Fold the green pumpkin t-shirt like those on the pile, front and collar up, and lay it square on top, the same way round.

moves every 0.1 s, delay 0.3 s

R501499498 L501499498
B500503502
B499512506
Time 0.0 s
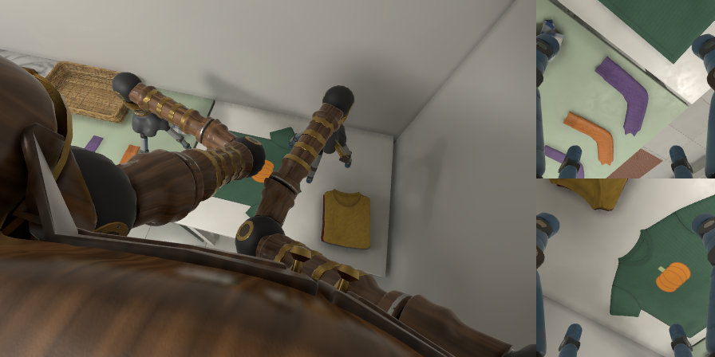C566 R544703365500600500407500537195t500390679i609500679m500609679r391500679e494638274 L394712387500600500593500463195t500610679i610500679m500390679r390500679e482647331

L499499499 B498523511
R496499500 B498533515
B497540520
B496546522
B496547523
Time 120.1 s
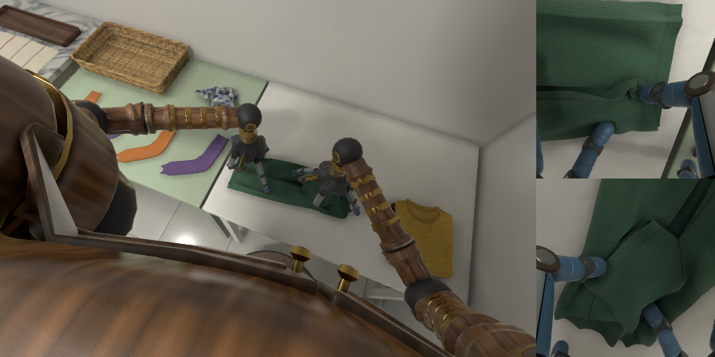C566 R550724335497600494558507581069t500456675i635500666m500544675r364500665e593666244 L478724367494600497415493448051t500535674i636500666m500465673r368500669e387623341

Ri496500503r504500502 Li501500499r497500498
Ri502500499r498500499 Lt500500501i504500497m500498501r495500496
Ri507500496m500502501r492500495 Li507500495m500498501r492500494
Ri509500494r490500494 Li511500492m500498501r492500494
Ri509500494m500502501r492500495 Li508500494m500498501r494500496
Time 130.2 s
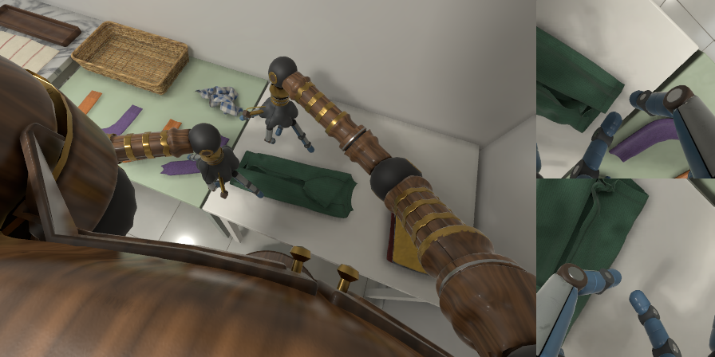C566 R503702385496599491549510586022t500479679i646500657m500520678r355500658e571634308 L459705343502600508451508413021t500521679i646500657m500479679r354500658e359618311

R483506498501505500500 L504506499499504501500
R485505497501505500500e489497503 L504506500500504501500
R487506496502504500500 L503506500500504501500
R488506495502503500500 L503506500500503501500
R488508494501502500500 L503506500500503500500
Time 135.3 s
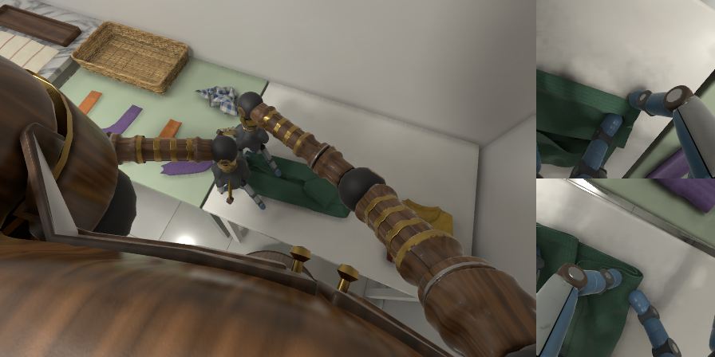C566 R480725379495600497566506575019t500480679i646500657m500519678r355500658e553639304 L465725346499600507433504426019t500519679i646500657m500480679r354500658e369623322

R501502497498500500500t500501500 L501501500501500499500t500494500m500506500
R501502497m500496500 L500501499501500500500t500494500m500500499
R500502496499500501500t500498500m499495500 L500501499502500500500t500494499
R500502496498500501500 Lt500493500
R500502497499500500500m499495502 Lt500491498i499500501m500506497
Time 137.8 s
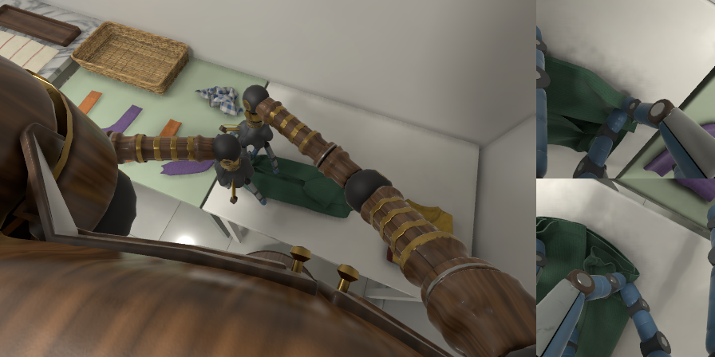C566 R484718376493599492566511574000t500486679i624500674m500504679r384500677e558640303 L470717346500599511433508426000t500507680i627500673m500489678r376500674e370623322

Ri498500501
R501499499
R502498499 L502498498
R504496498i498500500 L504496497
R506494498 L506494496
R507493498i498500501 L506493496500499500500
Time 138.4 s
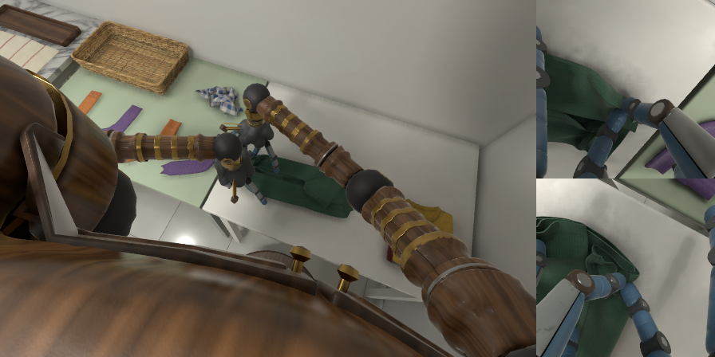C566 R484717376493599491566511574000t500486679i622500675m500504679r385500677e558640303 L470716346500599511433508426000t500507680i627500673m500489678r376500674e370624322

R508492498i496500502 L507492496
R507491498 L508492496
R508491498 L508492495
R509491498 L509491495
R509491497 L510491495
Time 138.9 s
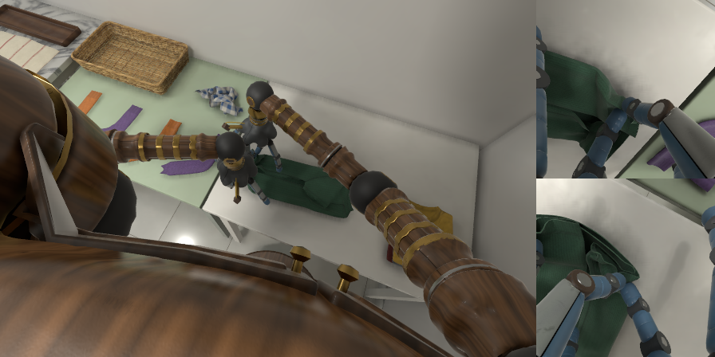C566 R487714375493599492566511574000t500486679i618500676m500504679r385500677e561641302 L473713344500599511434508426000t500507680i627500672m500489678r376500674e372625323

R509490497 L510490495
R510489497e508497502 L511490494
R511489497 L511490494
R511489497 L512489494
R512489496500499500500 L512488495501499500500
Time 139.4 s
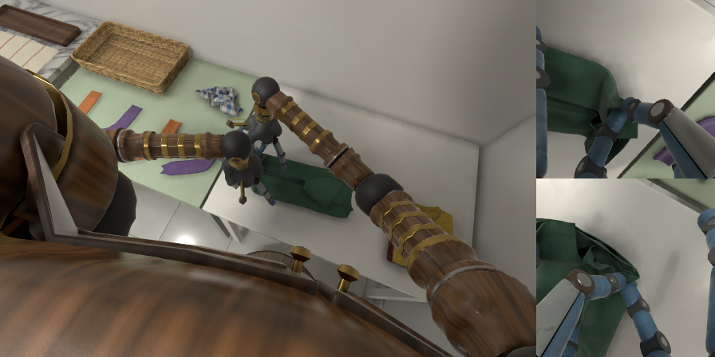C566 R491709375493599492566511574000t500486679i616500677m500504679r385500677e564642301 L478709343500599511434508426000t500507680i627500672m500489678r376500674e375626326

R512488496 L513488494
R512487496500499501500 L514488494500499501500
R513487496 L514487495500499501500
R514487496500499501500 L515487495501499501500
R513487495 L515487494501499501500
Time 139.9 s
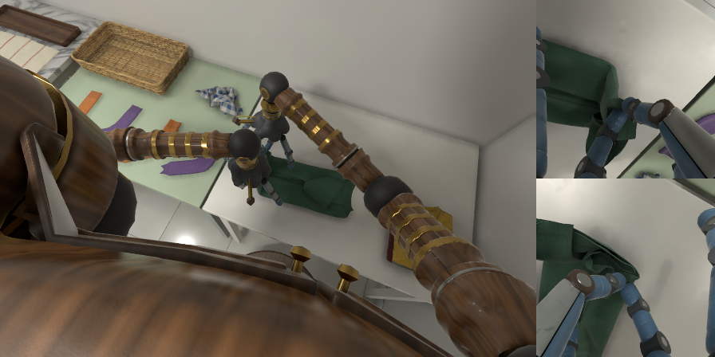C566 R497703374493599492566511575000t500486679i616500677m500504679r385500677e570643300 L484703340501599511434509425000t500507680i627500672m500489678r376500674e380630328

R514487495500499500500 L515487494500499501500
R514487494500498500500 L516487495500498501500
R515487495500498501500 L516487494e521504513
R515487495m500466472 L517488493501499501500e522496522
R516487495500499501500 L518488494501499502500e525490528
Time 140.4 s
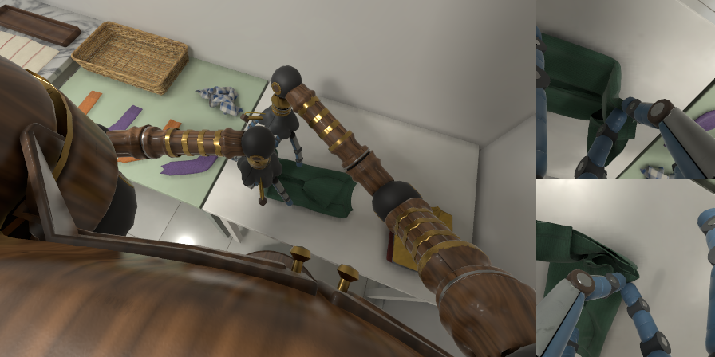C566 R504696372491599492564511576000t500486679i616500677m500504679r385500677e575644297 L491696338499599512436508424000t500507680i627500672m500489678r376500674e389634332

R517487494500498502500 L518487494501498502500e527487529
R518486494500498502500e517497498 L519486494501498502500e529486529
R518486494501498502500e522493501 L519487494501498502500e531485529
R518486494501498502500e525491501 L519487493500499502500e532484527
R518488494500498502500e526490501 L520488493500499502500e533483526
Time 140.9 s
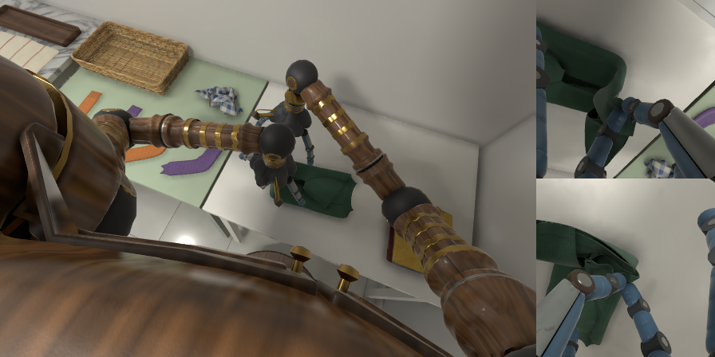C566 R512690369489599493561513578000t500487679i616500677m500505679r385500677e581646294 L501689335496599513438507422000t500507680i627500672m500489678r376500674e402632344

R518490494500498502500e526489500 L520491493501498502500e534483524
R518494494500499502500e526489498 L520494494501498502500e534482521
R519498494500499502500e526490496 L520498494500499502500e532482519
R519503494500498502500e525491495 L520502493500499502500e531482517
R519507493499498502500e521494492 L520506493e531483515
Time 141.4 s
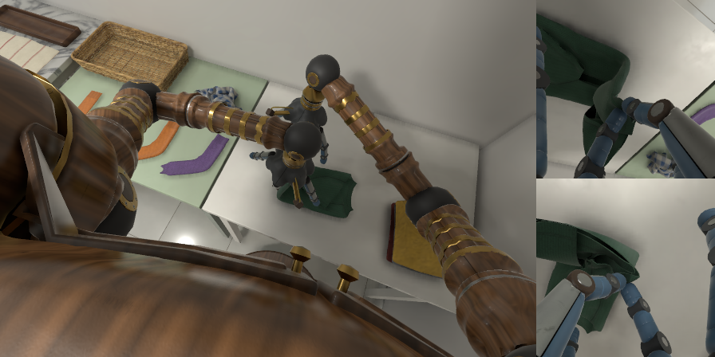C566 R521683367486599494558513581000t500487679i616500677m500505679r385500677e594642293 L511683332491599514440506420000t500507680i627500672m500489678r376500674e420623358

R519509493499499502500e515500489 L520509493500499501500e530483513
R518511494500499502500e511505486 L520511494500498501500e530483511
R517512494 L519511494e530484509
R517512494500499501500 L518511494500499500500e526489505
R516512494 L517512494500499500500e521499500
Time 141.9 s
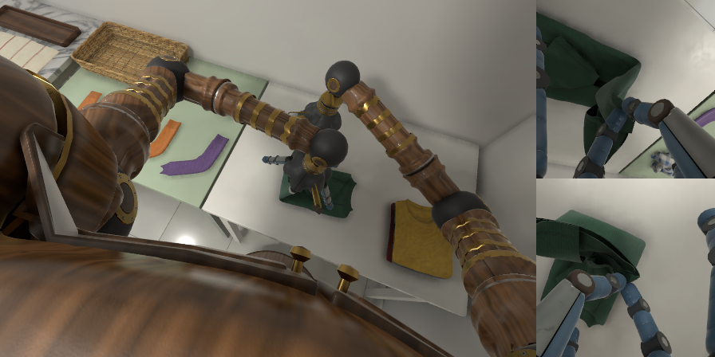C566 R530685364483598494555515582000t500487679i616500677m500505679r385500677e606639288 L520685330488598514442505419000t500507680i627500672m500489678r376500674e438614367

R514512495500499500500 L516512495
R513513495500498499500 L515512495500499500500
R513513495 L514513495
R512513495 L514514495500499499500
R512513495500499500500 L513513495
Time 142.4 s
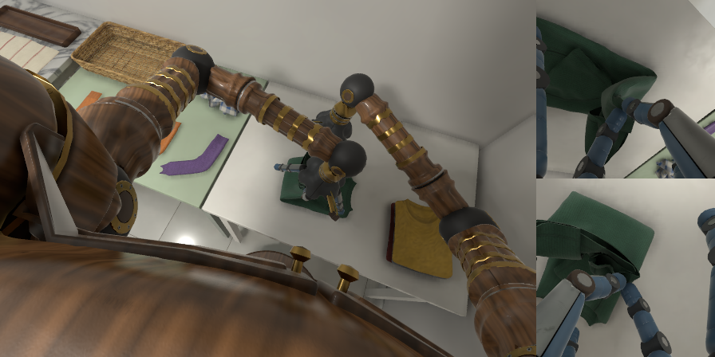C566 R540693361480598494553516583000t500487679i616500677m500505679r385500677e610643280 L531692327485598514444504417000t500507680i627500672m500489678r376500674e452611369

R512513496 L513512496
R512512496 L513513495500499499500
R511512496 L512512496e512504495
R511511496500499500500 L511511496
R510510496 L511511496
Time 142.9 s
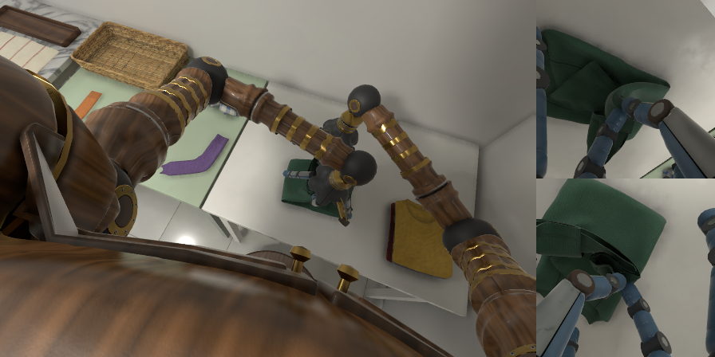C566 R546699360481598493551516584000t500487679i616500677m500505679r385500677e612645274 L538699325485598514445504416000t500507680i627500672m500489678r376500674e460616365

R510510496e505500495 L511511495500499500500
R510510496 L511509496
R509509497500499499500 L510508497
R509508497 L509508497
R508507497 L509508497
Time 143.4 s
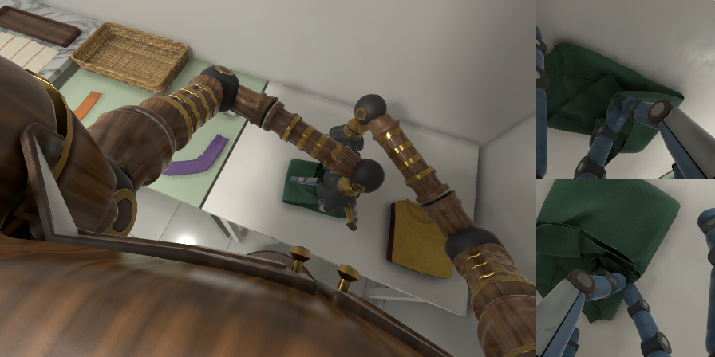C566 R553707358481598493550516585000t500487679i616500677m500505679r385500677e614647270 L545707323485598514447503415000t500507680i627500672m500489678r376500674e467619362

R507507497 L508508497500499499500
R507507497 L508507497
R507506497 L508506497
R506505497 L507505497
R505505498500499500500 L506505498e507499498
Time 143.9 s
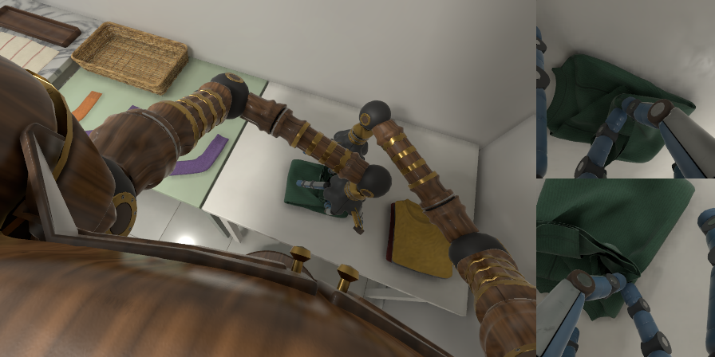C566 R558712357481598493550516585000t500487679i616500677m500505679r385500677e615647267 L551711321485598513448503415000t500507680i627500672m500489678r376500674e471622359

R505504498 L505505498
R504503498 L503503499
L501501499
hold
hold
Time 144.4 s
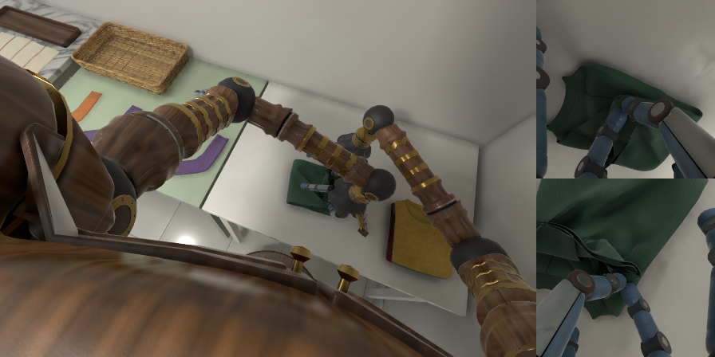C566 R561715356481598493549516586000t500487679i616500677m500505679r385500677e615648265 L555715321485598513448503415000t500507680i627500672m500489678r376500674e476623357

hold
hold
R498499500 L498499499
R497499500
hold
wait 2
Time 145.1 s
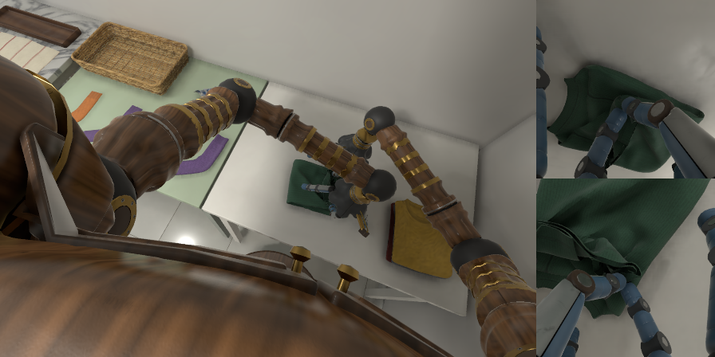C566 R562716356481598493549516586000t500487679i616500677m500505679r385500677e615648264 L555715320485598513448504415000t500507680i627500672m500489678r376500674e476623357

hold
R501499499501501501500
R502499499501502501500 L499500499501501501500
R504499499501502502500 L500500498501503502500
R505500498500503502500 L500499498501503502500
R506500498500504502500 L501499499501503502500
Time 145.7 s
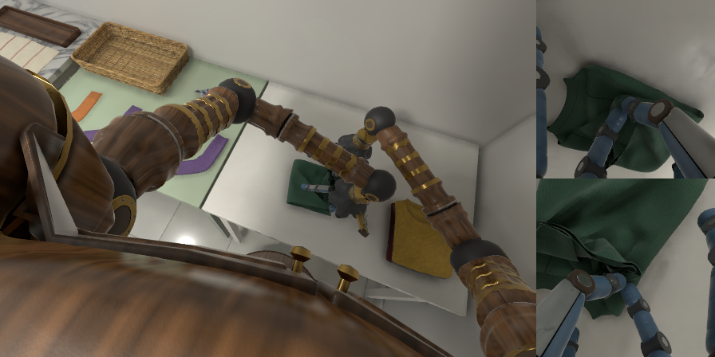C566 R562716355480598494550516585000t500487679i616500677m500505679r385500677e615649264 L555715320485598513448504415000t500507680i627500672m500489678r376500674e476623357

R505500498501503502500 L501500499501504502500
R505499498501503502500 L500500499500504502500
R505499498501503502500e504500496 L500500498500503502500
R504499499501503502500 L500499498501502502500
R503499499 L500499498501502501500
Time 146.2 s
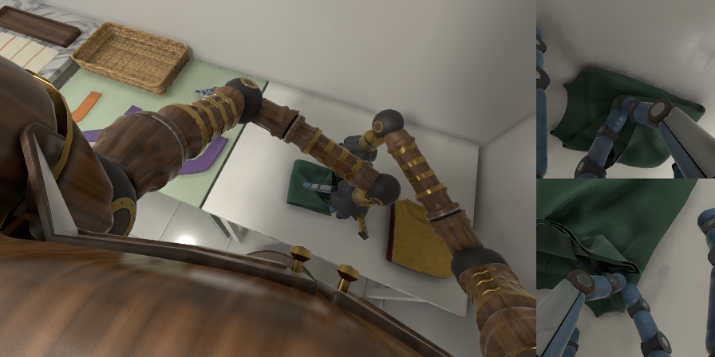C566 R565716355476597496554517583000t500487679i616500677m500505679r385500677e615650260 L556716320482597516442503419000t500507680i627500672m500489678r376500674e480622356

hold
R499499499
hold
hold
hold
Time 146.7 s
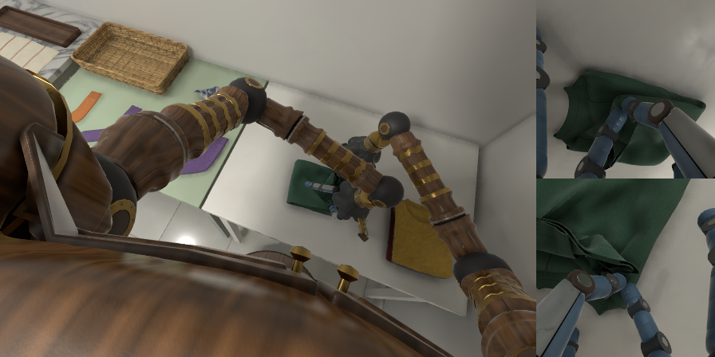C566 R567715355474596497556517581000t500487679i616500677m500505679r385500677e616651257 L556715319480596518439502421000t500507680i627500672m500489678r376500674e482621356

hold
R500499499500501500500m500466473r499500500 Lt500475482i503500498m500533476
Rt500515489i508500496m500478482r492500496 Lt500484488i505500496m500523484
R499499499500500500500t500500496i517500491m500503496r483500491 Lt500506498i509500493m500503495r487500491
Rt500489500i521500487m500522502r474500484 Lt500515500i517500487m500488500r479500484
Rt500487502i518500488m500520500r481500487 Lt500518501i517500487m500484502
Rt500489503i514500489m500517502r487500489 Lt500513501
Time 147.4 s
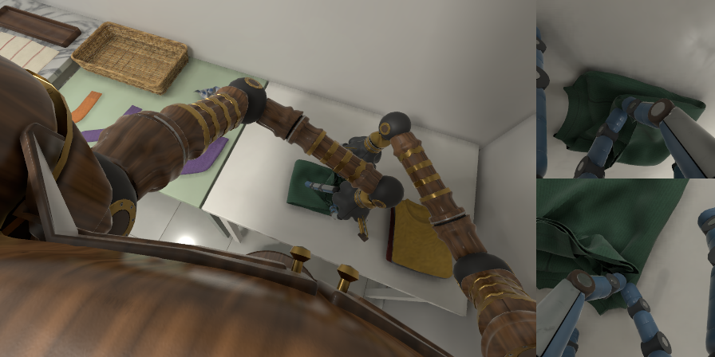C566 R567715355474596498557518580000t500487678i617500677m500505679r382500676e616651257 L556715319480596517439502421000t500508680i628500672m500489678r376500674e482622356

Rt500497501i509500492m500506500r495500496 Lt500504500m500493502
Rm500501500r492500493 Li503500497m500499501r493500494
Ri503500498m500499500r495500496
Lr495500496
Li504500497r496500497
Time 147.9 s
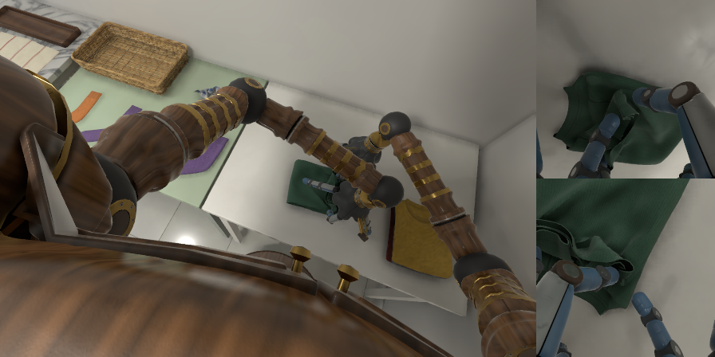C566 R567715355474596497557518581031t500475679i643500660m500525679r359500662e616651257 L556715319480596517439502421031t500526679i644500659m500475679r361500663e482622356

Lr498500498
Li502500498
R499500500t500498500m500502500 Lt500501500m500498500r499500499
R500500502500500499500 L499500497
R501499504t500499500 L498500494499500499500r497500497
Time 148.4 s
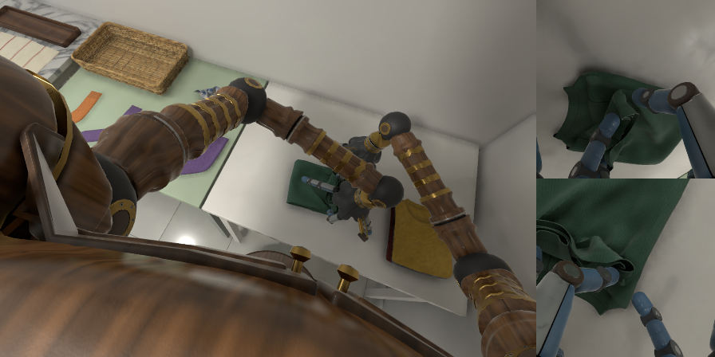C566 R567715355474596497557518581030t500475679i646500657m500525679r354500658e616651257 L556715319480596517439502421030t500525679i645500658m500475679r355500658e482622356

R502499505499500498500 L498499492
R503499505499500498500 L499499492499500498500
R504499505499500497500 L501499492
R504498504499500497500 L502499492499501498500e501499500
R507497503499500497500 L504498491499501497500e501498501
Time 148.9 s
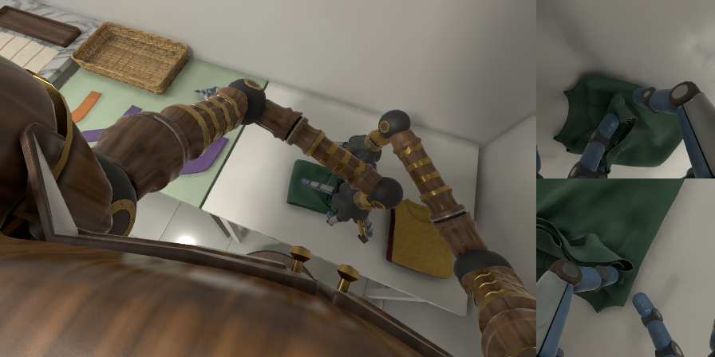C566 R568715356475597497557517580033t500474679i646500657m500526679r354500658e616650259 L556715317481597517439502421033t500526679i646500658m500474679r356500659e482622356

R510496502499500496500 L506496491499500496500
R509495501499500496500 L506494492499500496500
R506493501499500496500 L504493493499500495500
R504490502499500496500 L502492494499500496500
R502488503499500496500 L500489496499500496500
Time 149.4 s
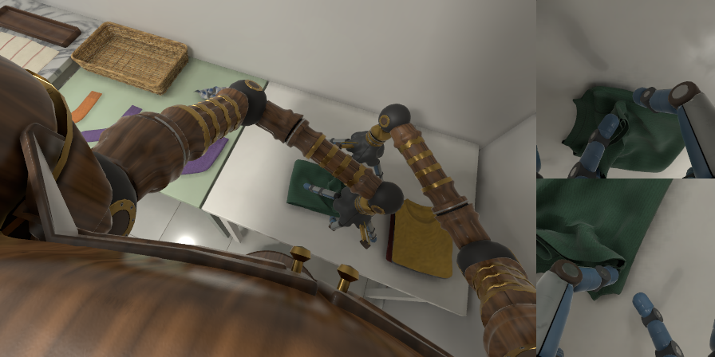C566 R572715359481598495558516580033t500474679i646500657m500527679r354500658e618647263 L559715313486598515439503421033t500526679i646500658m500474679r356500660e482623355

R501486503499500496500 L499486497499500496500
R500484502499500496500 L499484497499500497500
R500484502499500497500 L499484497499500497500
R500485501499500497500e504490511 L498485497499500496500e493494506
R497487501499500497500 L497487498499500497500
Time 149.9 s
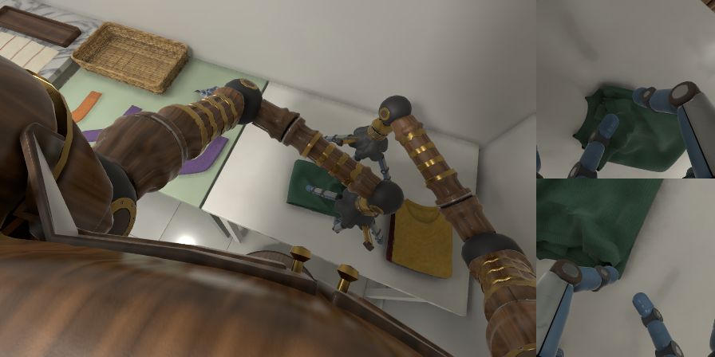C566 R575710360488599493559513580033t500474679i646500657m500527679r354500658e620644267 L560710310493599513439506421033t500526679i646500658m500474679r356500660e479623356

R496489501 L495488498499500498500
R494490502499500498500 L492490499
R492490503 L491491500499500499500
R490491504500500498500 L489492500499500499500
R489493504 L488493501500500499500
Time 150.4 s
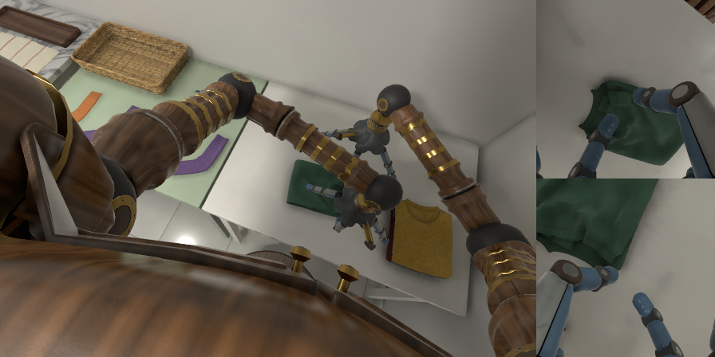C566 R575702361493599491560511580033t500474679i646500657m500527679r354500658e621640271 L560702309499599511440508421033t500526679i646500658m500474679r356500660e475621359

R488494504500500499500 L488493501500500499500
R488494504499500499500 L488494501500500499500
R489495504 L488495501500500499500
R490496504500500499500 L488496502e488497505
R491496503 L490497502500500499500e490496505
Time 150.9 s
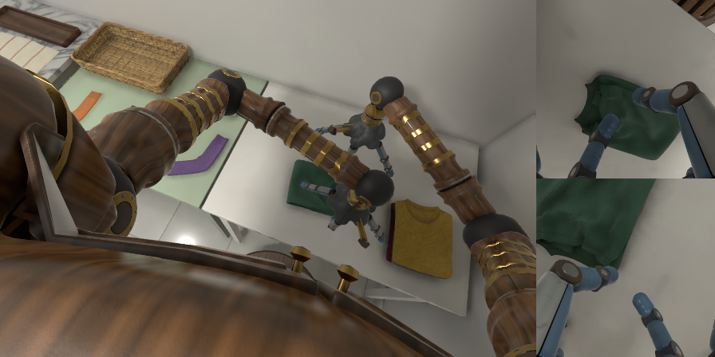C566 R571699363495599491560510579033t500474679i646500657m500527679r354500658e619638276 L555699309501599510440509421033t500526679i646500658m500474679r356500660e469620361

R492497502 L492497501e491497504
R495498501 Le495499502
hold
hold
hold
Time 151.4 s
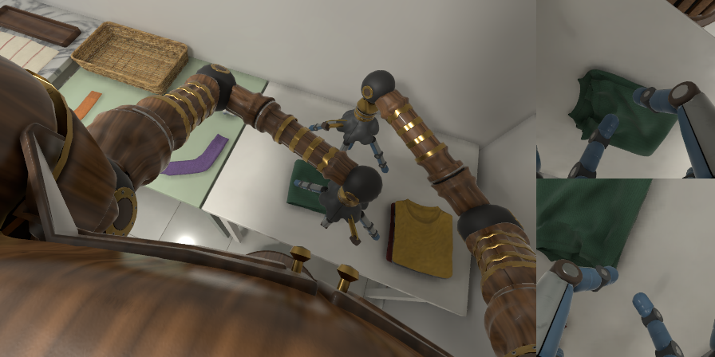C566 R566696365497599490560510579033t500474679i646500657m500527679r354500658e617637281 L550696311503599510440510421033t500526679i646500658m500474679r356500660e463618363

L499500499
R499499499500499499500t500502500m500498500 L498500499t500499500m500501500r498500498
R495499500t500501500i499500501r501500501 L495500501500499500500t500498499i498500501m500502499r499500499
R490500501500499500500t500501500i499500500r500500499e497496507 L491499502499498500500t500498500i500500499m500502500r498500498
R486500501500498500500t500501500r501500500 L488500503499498500500t500499500i501500499r496500496
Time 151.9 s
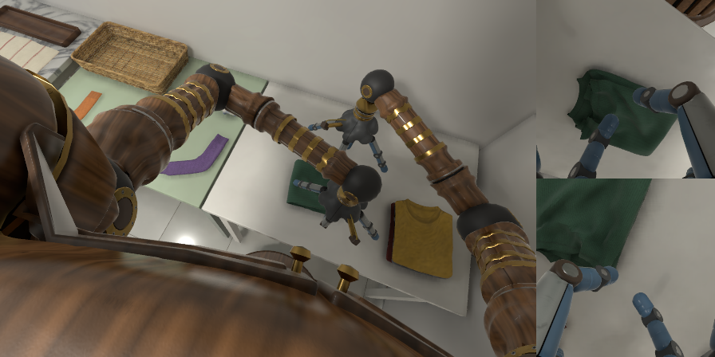C566 R566696366497599490560510579033t500474679i646500657m500527679r354500658e617637281 L549696311503599510440510421033t500526679i646500658m500474679r356500660e463618363

R485500501501498500500i501500499r499500499 L486501504500498500500
R483501501501497500500i505500496 L485501504500497500500
R482501501500497500500i505500496 L483502505500497500500r497500497
R481502502500497500500 L482503505500497500500e479499503
R479504502501497500500 L482504506499496500500e479497503
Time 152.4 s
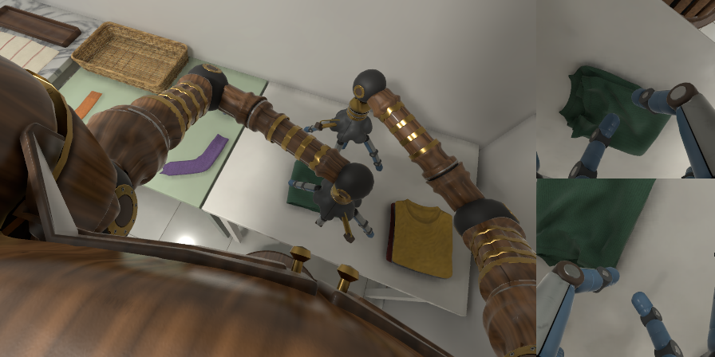C566 R561697366497599490558509581029t500476679i641500662m500525679r355500658e615636284 L545697312503600509442509419029t500524679i646500657m500475679r357500660e458619364

R479505501501496500500 L482505507499496500500r497500497
R479505500501496500500 L481506507500496500500
R479505500501496500500 L482506507500496500500
R479506500501496501500e491499509 L483507507499496500500r497500497
R480508500501496501500 L484508508499496500500
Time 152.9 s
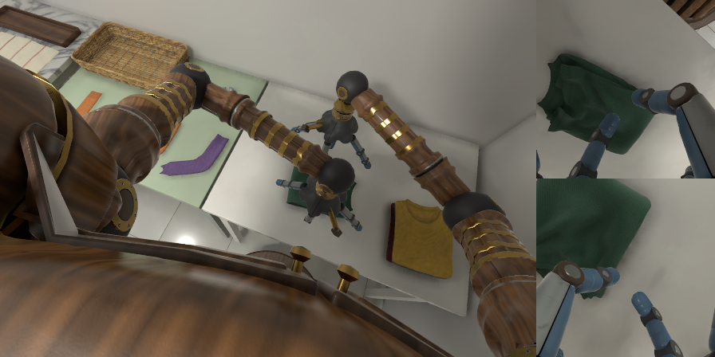C566 R550699368498600491552509585029t500476679i645500659m500525679r354500657e610637288 L536699316502600508448509415029t500524679i646500657m500476679r358500661e447619365

R482509499501496500500 L485509508500496500500r497500497
R483510498501496500500 L486510507500496500500r497500497
R484511498501496501500 L487511506499496500500r497500497e485499498
R486512498501496500500 L489512506499496500500r497500497
R488512498501496500500 L490512506500497500500
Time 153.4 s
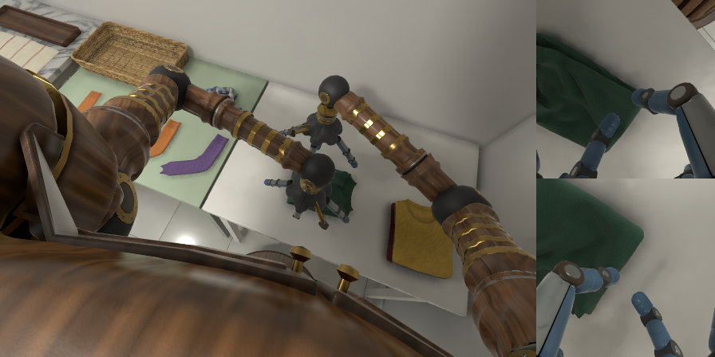C566 R540703368499600492546508588029t500476679i645500659m500525679r354500657e605637292 L527703320502600508455508411029t500524679i646500657m500476679r360500663e435620364

R489511498501497500500 L492511505500497500500r495500496
R491510498501497501500 L493511504500497500500r494500495
R493509498 L494509503500498500500
R494507498501498500500 L496507502500498500500r495500496
R497504498 L498503501r495500496
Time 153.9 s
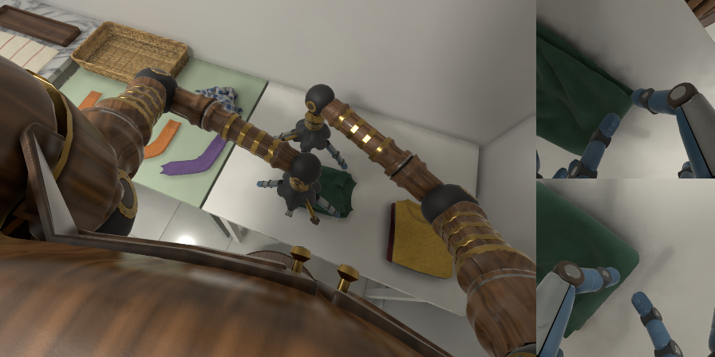C566 R532710368499600493539507592029t500476679i645500659m500525679r354500657e600639293 L521710324502600507461507408029t500524679i646500657m500476679r363500665e427620362

Lr495500496
R501499499 Lr497500497
hold
L500500499
hold
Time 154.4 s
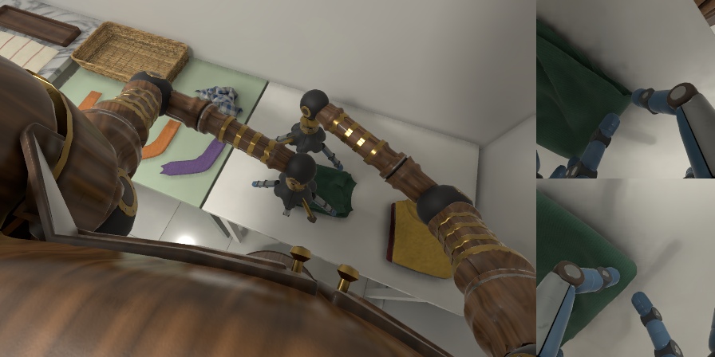C566 R530713367499600493536506593029t500476679i645500659m500525679r354500657e598640293 L519713325502600507463507407029t500524679i646500657m500476679r356500660e424621361

L501500499
R501499498
L501500498
hold
hold
hold
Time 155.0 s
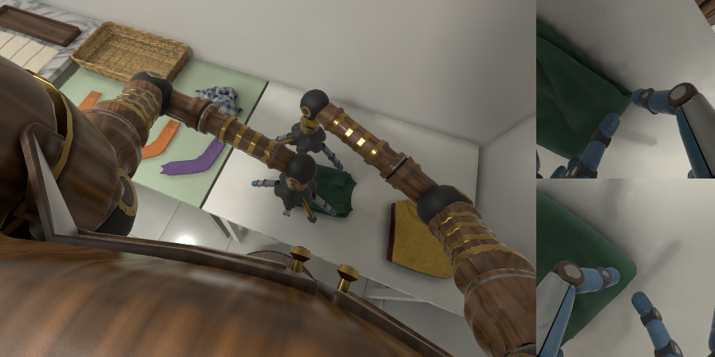C566 R530713367499600493537506593029t500476679i645500659m500525679r354500657e598640293 L519713325502600507463507407029t500524679i646500657m500476679r354500658e425621361

R501501499500501500500 L500501500500501500500
R501503498500502500500 L500503500
R500505497500502499500 L500505500500502500500
R500506497500502499500e498498503 L500506499500503499500
R500507498499503499500 L500507500500503499500
R501507498500503499500 L500507500500503499500
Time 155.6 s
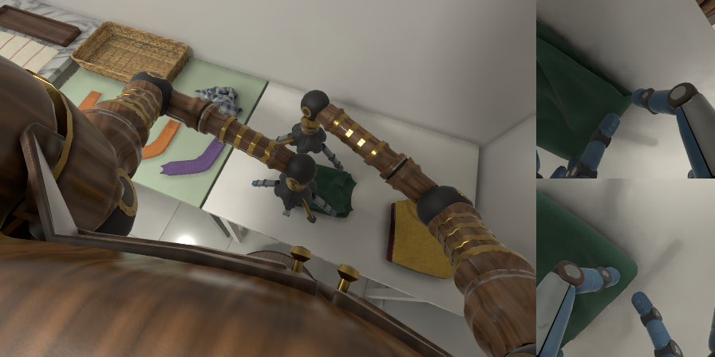C566 R530714367499600493538507592029t500476679i645500659m500525679r354500657e598640292 L519714326502600507462507408029t500524679i646500657m500476679r354500658e425622361

R500508497500503499500 L501508500499503499500
R500508497500503499500 L500508500500503499500
R500507498500503499500 L500507500500503499500e500497502
R500506498500503499500 L500506500500503499500
R501505498 L500505500500502499500
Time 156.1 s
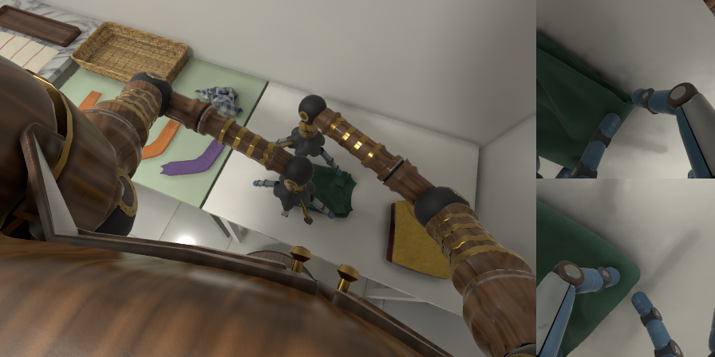C566 R530718366501600492543507590029t500476679i645500659m500525679r354500657e597641292 L519718326504600506457507410029t500524679i646500657m500476679r354500658e424622360

R500504498500502500500 L500504499500501499500
hold
R500500498
Rt500499500
hold
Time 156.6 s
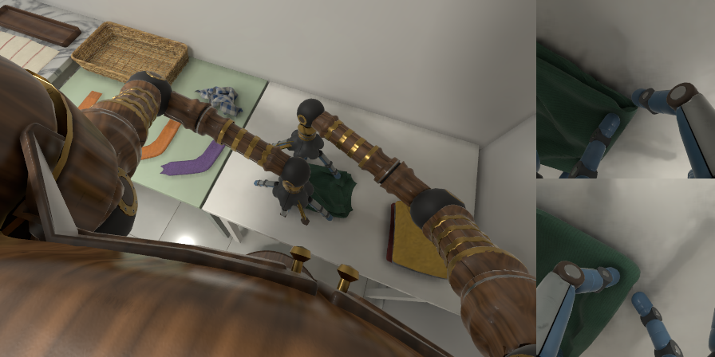C566 R530722366502600492547506588029t500476679i645500659m500525679r354500657e595642292 L519722327506600505454508412029t500524679i646500657m500476679r354500658e423621361

hold
L501500499
R500502498 L501503499
R500505498t500500501 L501505499
R501506498 L500506500
R501505498t500499501 L500505500
R501504499 L500504499m499499500
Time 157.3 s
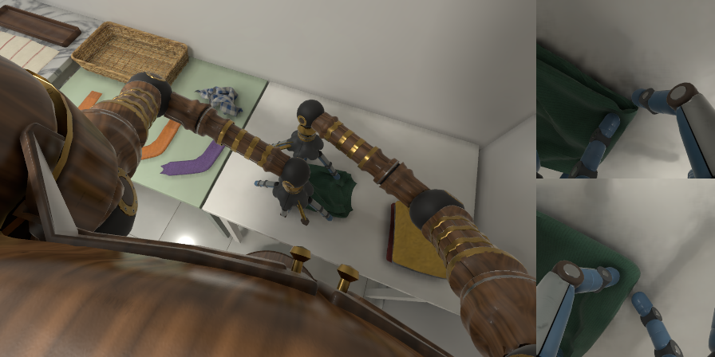C566 R530723366502600492547506588029t500476678i645500659m500525679r354500657e595642291 L519723327506600505454508412028t500524679i646500657m500476679r354500658e423622360

R501502499 Lm499498501
L500501499m499497501
Rt500497501 L500501499m499497502
R501502499 L500502499
Lm499496502
R501502499t500497502 L500502499m499496503
